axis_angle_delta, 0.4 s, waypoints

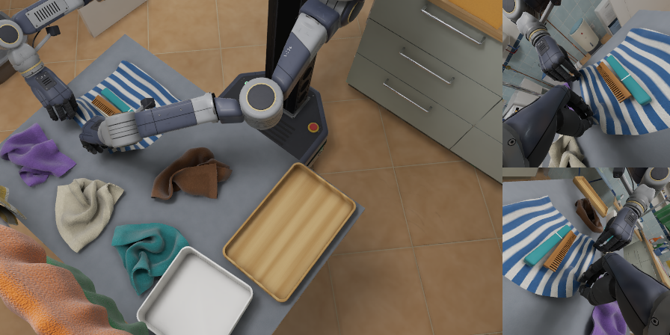R 607 -257 64, 13 3 -99, 3 100 3, 0, tips 15 39 123, 21 53 125, 4 54 125, -13 49 121, -28 52 109. L 613 -101 62, 13 -3 -99, -2 100 -3, 0, tips 15 -40 124, 21 -53 125, 4 -53 125, -12 -49 122, -28 -51 110. Base. Camera 766 494 1099, -30 -23 -93, -61 79 0

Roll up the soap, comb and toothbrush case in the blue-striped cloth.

right position: -2.1 0.0 1.3; rotation: 0.05 1.00 0.01 5.0; thumb: 0.0 0.1 0.0; index: 0.0 -0.2 0.0; middle: 0.0 0.0 0.0; ring: 0.0 0.1 0.0; little: 0.0 0.0 0.0
left position: -2.0 0.0 1.4; rotation: -0.07 1.00 -0.01 4.8; thumb: 0.1 -0.2 0.0; index: 0.0 0.2 0.0; middle: 0.0 0.0 0.0; ring: 0.0 0.0 0.0; little: 0.0 0.0 0.0
base: 0.0 0.0 0.0
